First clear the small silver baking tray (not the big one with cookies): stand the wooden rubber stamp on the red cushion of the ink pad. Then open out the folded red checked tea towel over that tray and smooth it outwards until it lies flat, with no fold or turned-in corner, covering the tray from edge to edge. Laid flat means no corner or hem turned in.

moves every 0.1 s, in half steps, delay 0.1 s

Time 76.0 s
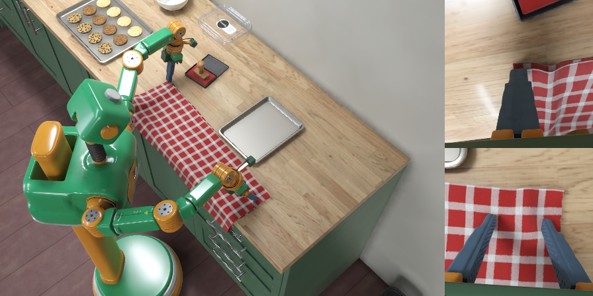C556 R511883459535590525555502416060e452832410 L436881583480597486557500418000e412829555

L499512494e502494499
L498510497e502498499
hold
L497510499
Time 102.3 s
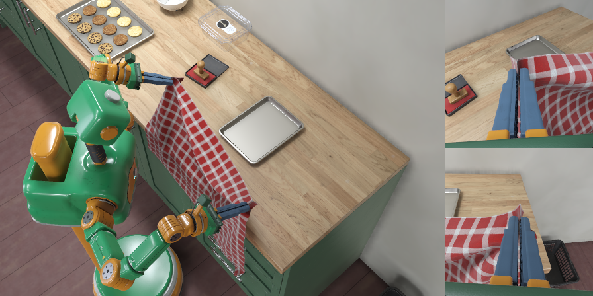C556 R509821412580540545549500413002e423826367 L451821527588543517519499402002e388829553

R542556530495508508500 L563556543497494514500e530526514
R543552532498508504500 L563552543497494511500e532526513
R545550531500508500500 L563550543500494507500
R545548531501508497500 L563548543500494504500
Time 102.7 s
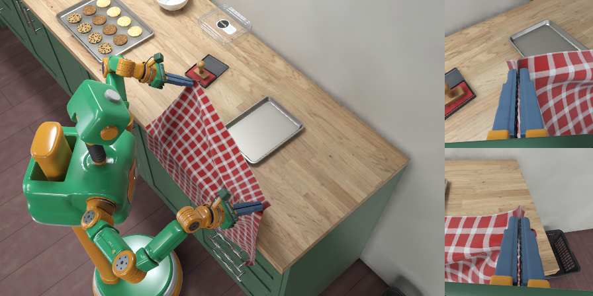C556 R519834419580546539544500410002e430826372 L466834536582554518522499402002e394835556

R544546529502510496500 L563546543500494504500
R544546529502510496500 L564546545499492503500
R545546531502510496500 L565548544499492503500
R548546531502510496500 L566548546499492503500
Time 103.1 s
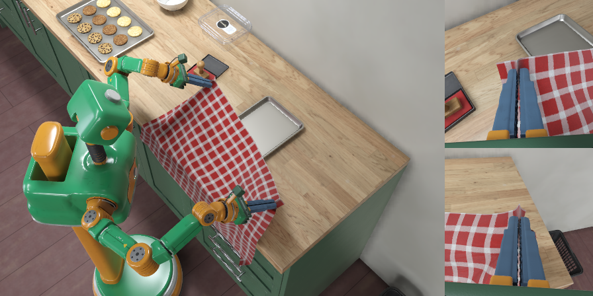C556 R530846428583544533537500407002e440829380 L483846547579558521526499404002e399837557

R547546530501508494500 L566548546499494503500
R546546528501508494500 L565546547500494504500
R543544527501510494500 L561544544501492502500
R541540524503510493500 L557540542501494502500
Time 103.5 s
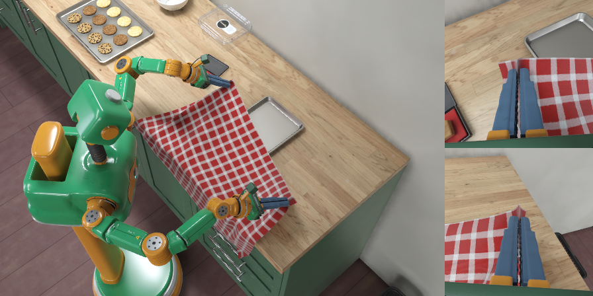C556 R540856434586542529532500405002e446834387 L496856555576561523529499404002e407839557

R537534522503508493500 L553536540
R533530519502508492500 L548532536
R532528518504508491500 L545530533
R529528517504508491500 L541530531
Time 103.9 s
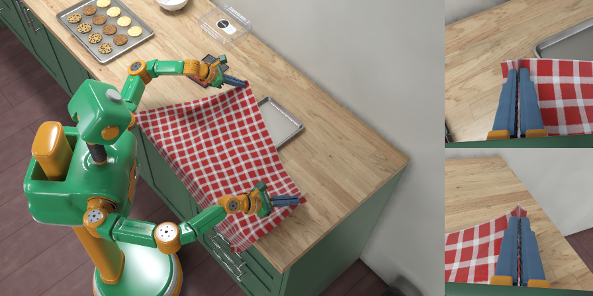C556 R549864440590537525527500404002e451840398 L509864563575562524531499405002e417843556

R522530512501506494500 L531532528501496502500
R513534506498506501500 L518534522499496506500
R502536499498504508500 L506534513498498508500
R492536495499502513500 L498534504499500510500
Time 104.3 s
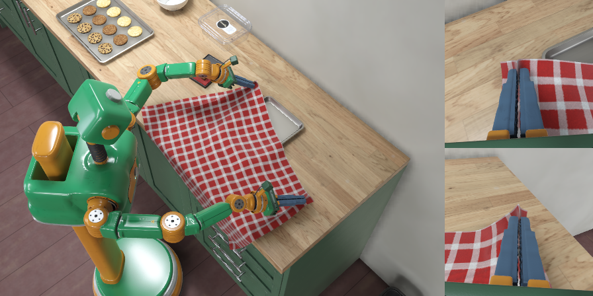C556 R555872444592534521523500403002e453846410 L517872568573564524532499405002e424847554

R490532495497500514500 L493532500498500508500
R490526495497500511500 L493526500498498508500
R492514498 L494514499
hold
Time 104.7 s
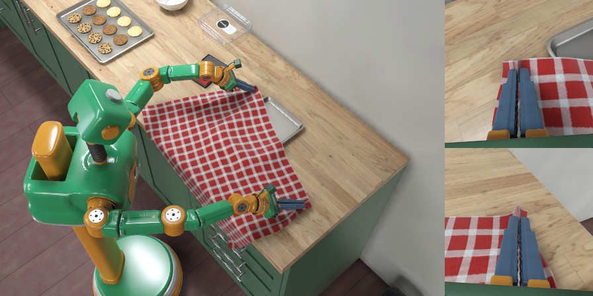C556 R554879443588543520522500403002e453848415 L517879568568569523532500405002e426848553

hold
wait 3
R493500497 L496498498
hold
L496498498
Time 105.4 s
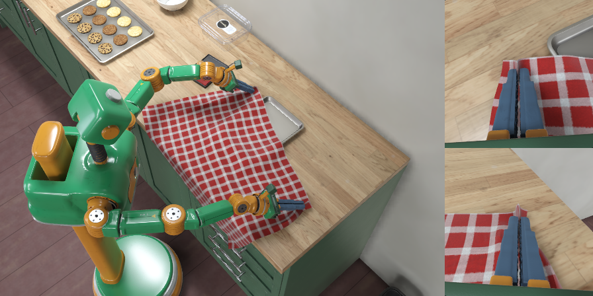C556 R554880444588543520522500403002e453848416 L517879568568570523532500405002e426848553

hold
L496498498
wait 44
R491502496499502503500 L506502501498500501500
R491508496 L514506503499500503500
R491512496 L515510502500500504500
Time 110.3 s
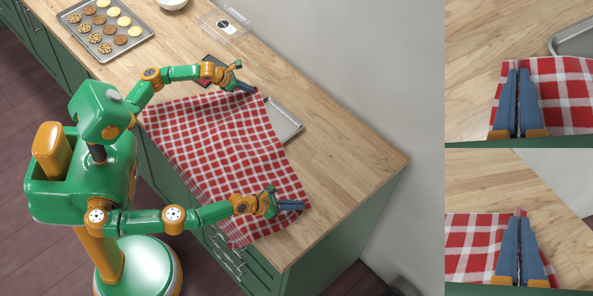C556 R554880443588544520522500402002e453848416 L517879568568570523532500405002e427849553

R491514496499500503500 L511512503499500503500
R493512497 L504510500
R492510498 L499508498500500500500
R494510499500500500500 L499510498
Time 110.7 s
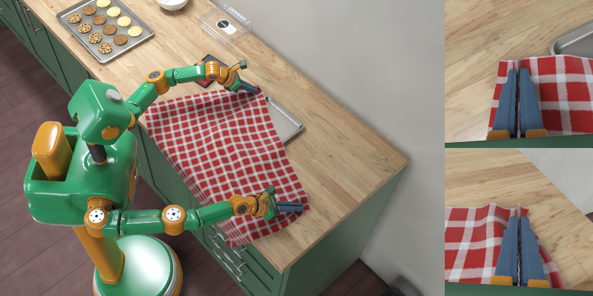C556 R554882443587545519522500402002e453849416 L520881569566571522532500405002e431850551

R496510498
hold
hold
hold
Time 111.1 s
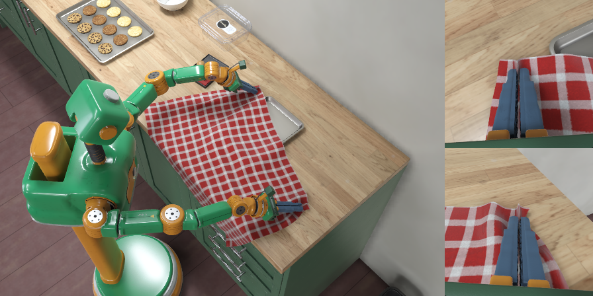C556 R553882443588544520522500402002e453850417 L520881569567571522532500405002e431850551

hold
R499506498 L500506500
R499504498502498503510 L500504500497502502508
R499504494502498503507 L498502504
R500502488501500502511 L495500508500500500510
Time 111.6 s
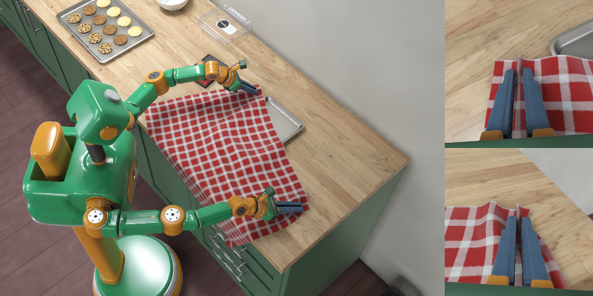C556 R553883443587545521523501403012e453850416 L520882569567572521531498405010e431850551

R498500485 L494500509
R498500485500500500512 L493500507500500500510
R498500485 L492500510
R496500486500500500508 L492500510501500502510
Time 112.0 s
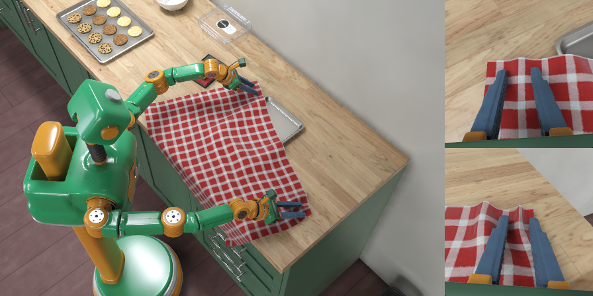C556 R554883441587545521523502403026e453850414 L519882572567572521531498405030e430850551

R496500486 L494500509
R496500486500500500509 L495500508500498500510
R496500486 L494498509
R496500486500502500509 L494500509500500500510
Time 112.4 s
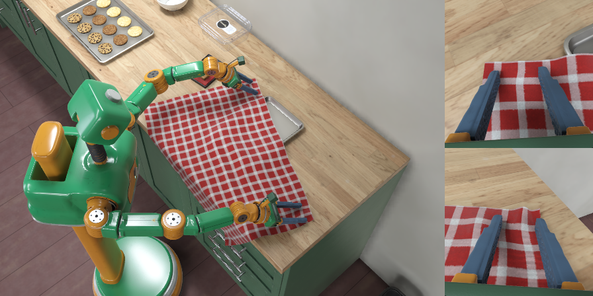C556 R554883437587545521523501403043e453850412 L518881574566572521532499405050e429849552

R498500485 L494500509
R496500486 L494500509
R496500490 L494500506
R496498493 L497498502
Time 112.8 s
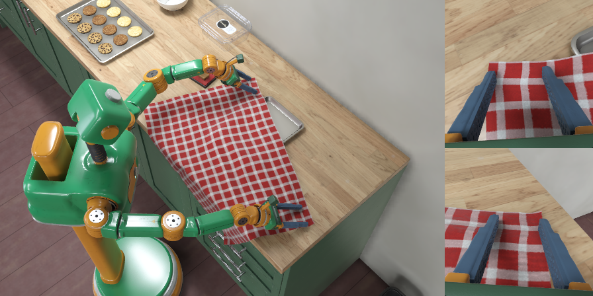C556 R555883435587545521523501403052e453850411 L517881576566572521532499405060e429849552

R495488496 L497488499
R493476497 L494474499
R485462498 L487460494
R473452498501498502500 L478454488
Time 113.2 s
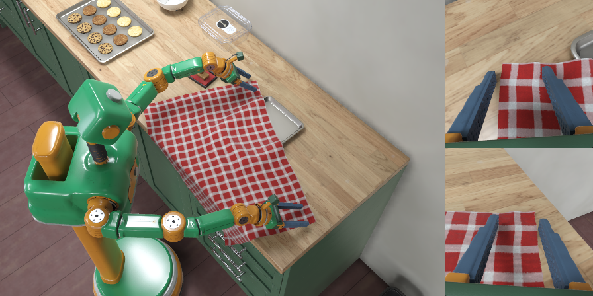C556 R555878435587545520522501403052e453847407 L516877576566572521532499405060e429848552

R455456493498498508500e491456444 L463456483499500506500e497496502
R446468489496500512500e487456449 L454466484496500512500e496484505
R461484491498500508500 L468482490497500511500
hold
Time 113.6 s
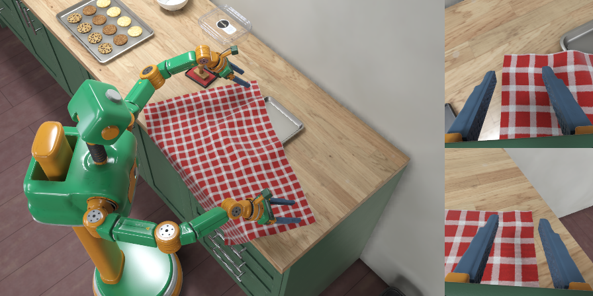C556 R546871433584550520522501403052e450839396 L509869573562576520532499405060e426845554

hold
hold
hold
hold
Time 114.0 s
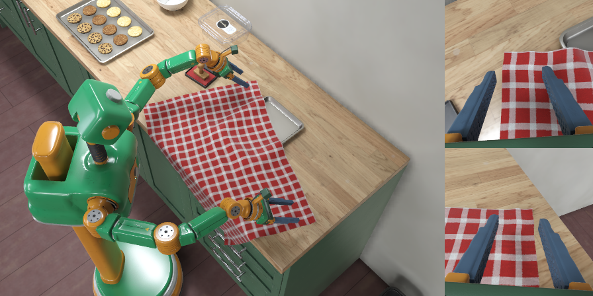C556 R546871433584551520523501403052e451839396 L509870573561577520532499405060e427845553

R493496497
R493496497 L496498498
hold
hold
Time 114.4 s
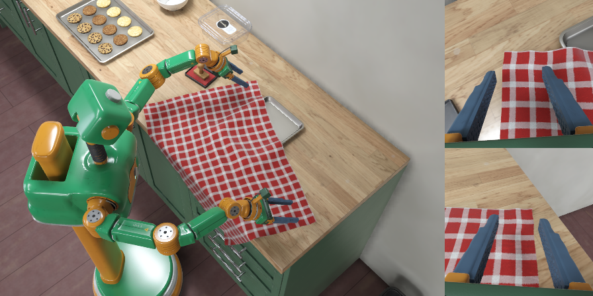C556 R546870433584551520523501403052e450838396 L509869573561577520532499405060e426845553

R482500502500502507496 L499496468500506500495
R465498505497504514489 L502492435500512500488
R454496510496504517500 L506488411500516500500
R446498512496506519493 L510486395499520503492
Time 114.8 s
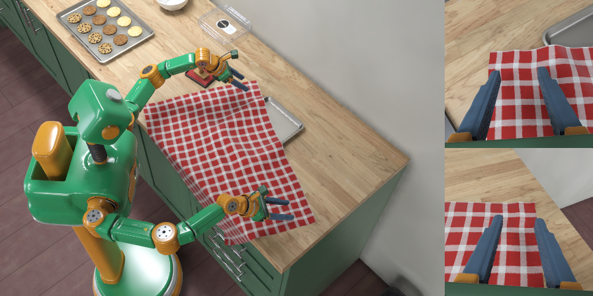C556 R541870434581557518521501402041e450836395 L510868564562577516526499403048e426845553

R445498513495506522500 L510484388499522503500
R443498514496506524494 L510486385499522503492
R443498514496506524500 L510486385499522503500
R443498514494506525496 L509486383499524503496
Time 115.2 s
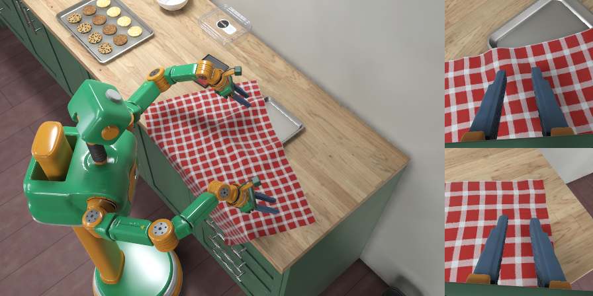C556 R530869437571569512515501401028e449831395 L513865540562578507511500401032e433845550

R443502514496506524500 L507492387499524503500
R444504516499506524500 L507498387499522503500
R446508515497506525500 L505508388498522504500
R446512515497506525500 L504516389498522504500
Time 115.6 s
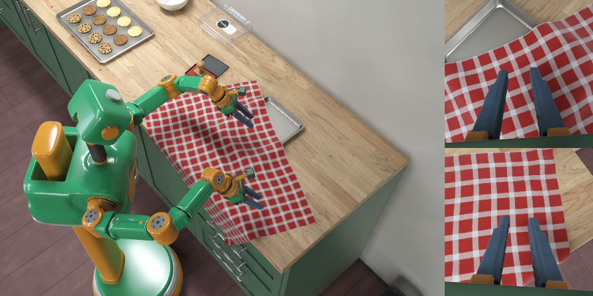C556 R518870441558581506510500401024e448827398 L515864516560580497494501400028e443845542

R447514514499506524500 L503518392499522506500
R446514512500506526500 L504520389500524504500
R446514512500506526500 L503520392499522503500
R447516514499506524500 L502520390498522504500
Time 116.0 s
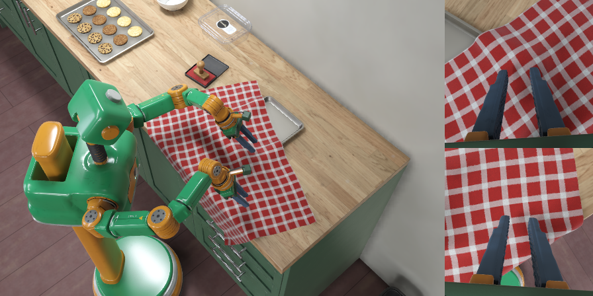C556 R505873444540592502505500400024e449825404 L517869489556582487476501403028e454846529

R449516513500504523500 L502520395499522506500
R453518511499504522500 L503524406500520504500
R467528507500504514500 L501530433501514502500
R482536504501502509500 L498536463500508500500
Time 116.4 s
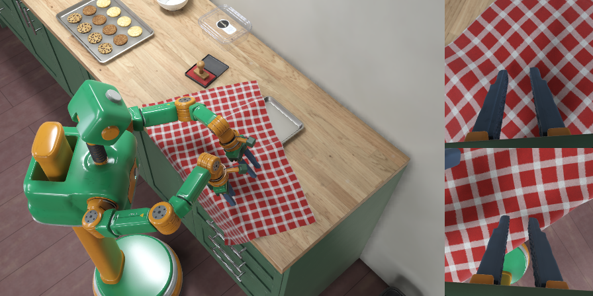C556 R497876447527596500502500400024e449825406 L518874471551584481464501407028e458846518

R489534502 L497534483
R496526500 L496528493
R497520499 L497518499
R497514499 L497512499
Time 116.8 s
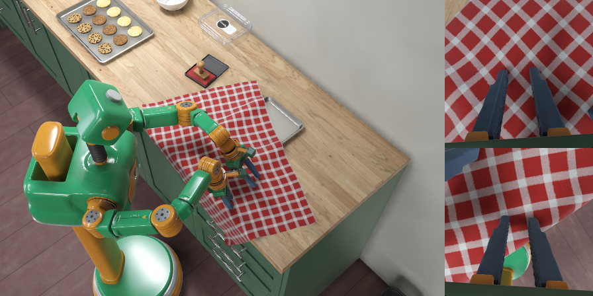C556 R495883447525597500501500400024e450828406 L518881468550584480462501407028e458850516

L497506499
hold
R499506498
hold
hold
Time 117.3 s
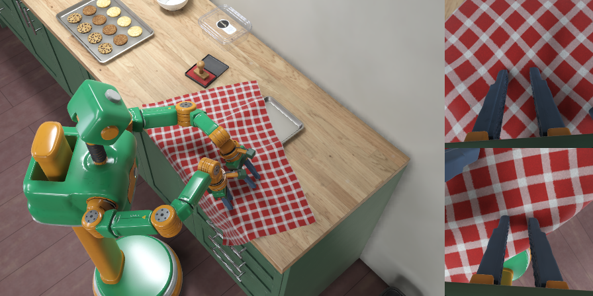C556 R495884447525597500501500400024e451829405 L518882468551584480462500407028e458851517

hold
L502502499
hold
hold
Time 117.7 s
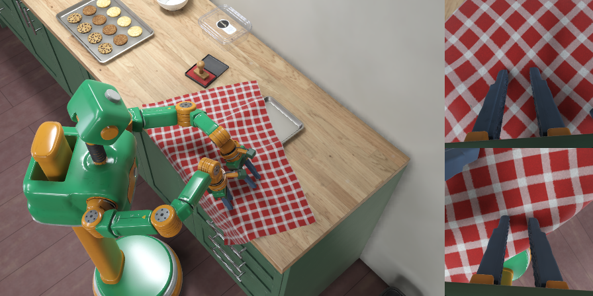C556 R495884447525597500501500400024e451829405 L519882468551584480462500407028e458851516

hold
hold
L500504500
L500506500
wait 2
R504506500500500500500 L506506501500498500500
R514504500501498497500 L511506503
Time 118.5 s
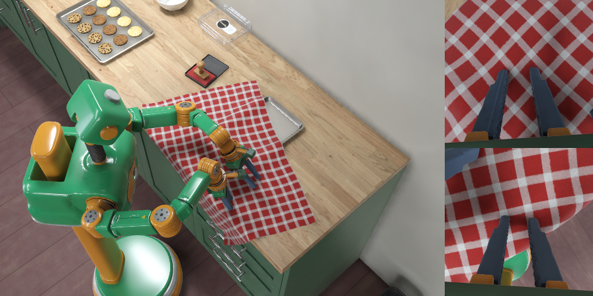C556 R495884447525597500501500400024e451829406 L519882468551584479462500407028e458851517

R524504501501496494500 L520506506499496498500
R533504503501494490500 L527506509500494496500
R541504505501492487500 L532504513499492494500
R544504506500492486500 L537504514497490492500
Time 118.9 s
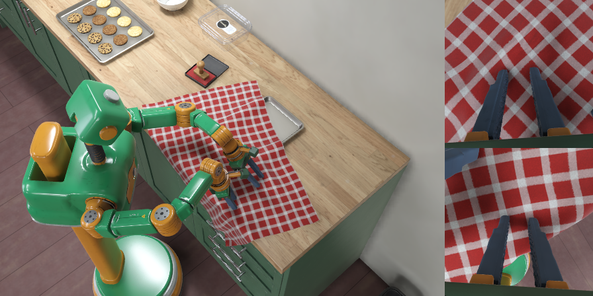C556 R500884448529596501504500400024e451830407 L522882469553582480465500406028e458851516

R545504507501492483500 L537504514497490492500
R543502508501490483500 L536504515499492491500
R543502508503490482500 L537504517499492491500
R543502508503492482500 L535504518497490492500
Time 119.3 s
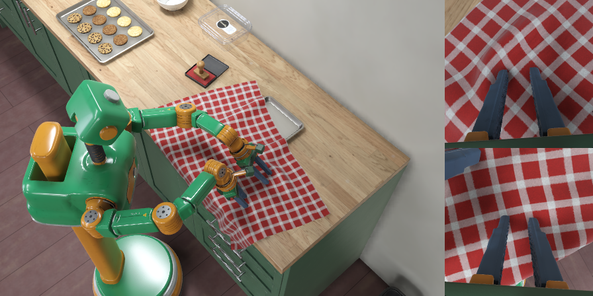C556 R509884449539592504511500401024e451831409 L530882473559579482471500404028e458851515

R543502508503492482500 L532504518498490489500
R540502511504492483500 L531504516498492489500
R537502510502492485500 L529504517499492491500
R533502508502494485500 L526504515500494493500
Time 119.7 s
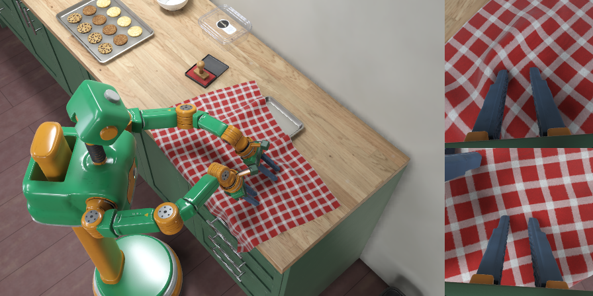C556 R518883451551586509518500402024e452834410 L538882477566574485478500402028e459851514

R519502507 L515506509
R507504503502498496500
L502506503500498500500
hold
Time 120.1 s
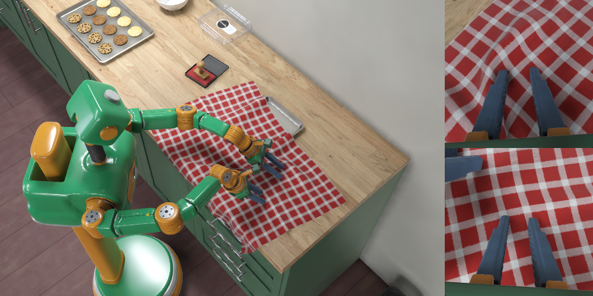C556 R522883452555582511520500402024e452835410 L540882478568572486479500402028e459851514

hold
hold
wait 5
L501490502
L503476505
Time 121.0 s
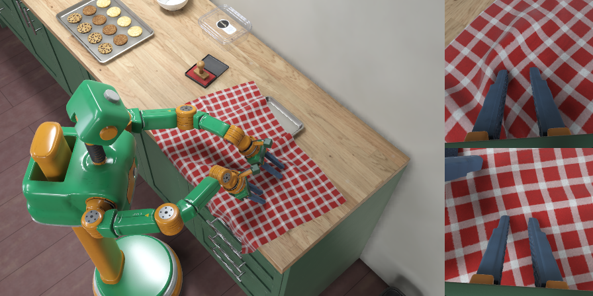C556 R522883452556582512520500402024e452835410 L540882478568572486480500402028e459851514

L511472517500496496500
L518474529499494491500
L528484541497492488500
L534492550499490487500
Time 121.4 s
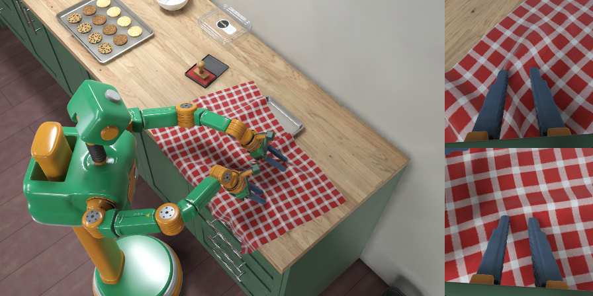C556 R522883453556582512520500402024e452835410 L544876483571569488483500401028e459849514

L529504543500492488500
L521514529499494491500
L510522515499496494500
L500526504
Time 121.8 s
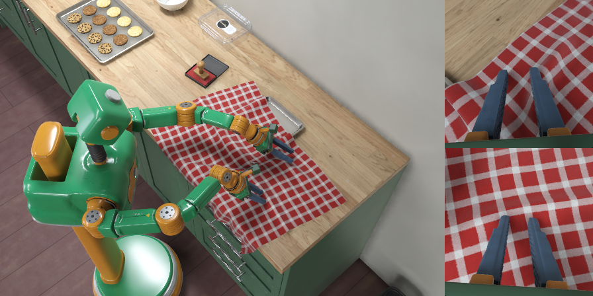C556 R522883453556582512520500402024e452834410 L550878492577563491489500401028e458850516

L498522501
L497516499
L500508500
R500504500 L504506502500498500500
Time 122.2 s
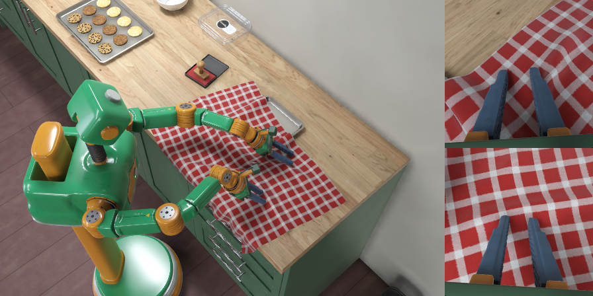C556 R522883453556582512520500402024e452834410 L550882492578563491489500401028e457853517

R504504500499498498500 L510506508501496497500
R511504503500498496500 L517504515501496494500
R520502506502496492500 L522504519499494494500
R527502509503494489500 L524504520499494494500
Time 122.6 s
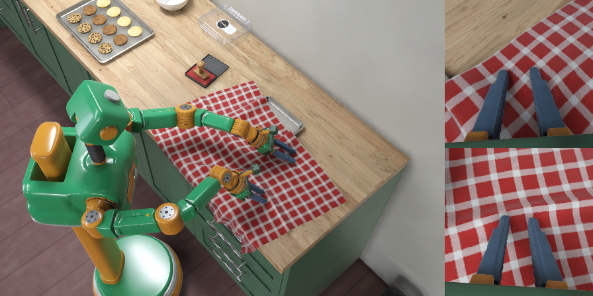C556 R524883453558581512521500402024e452835410 L553882494580560493491500400028e458853516

R528502511504494488500 L524504520500494493500
R530502510503494486500 L523504521500492493500
R530502510503494486500 L523504521500492493500
R528502511504494488500 L523504518500494493500
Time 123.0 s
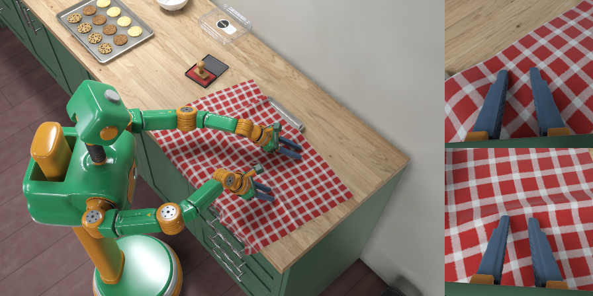C556 R530883455564575517526500403024e453837412 L558882499583555497496500400028e459853513

R516502507502496492500 L514504510
hold
hold
hold
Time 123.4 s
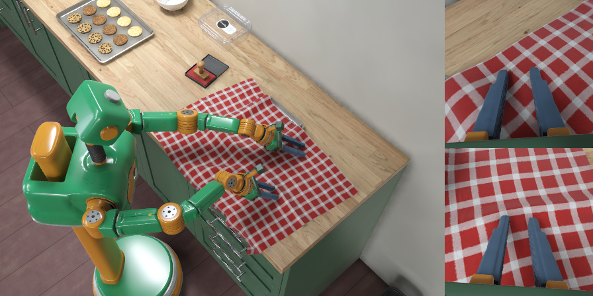C556 R533883457567571520528500404024e453839412 L561882501585553498498500400028e459851509

hold
hold
hold
hold
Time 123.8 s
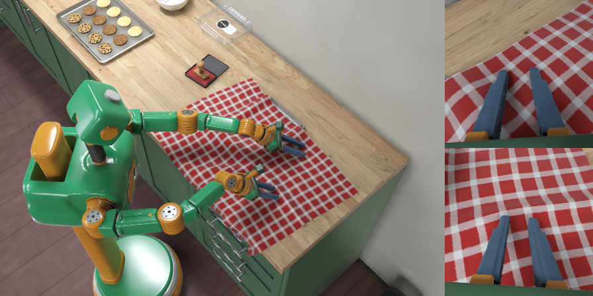C556 R533883457567571520528500404024e453839412 L561882501585553498498500400028e459851509

hold
hold
hold
hold
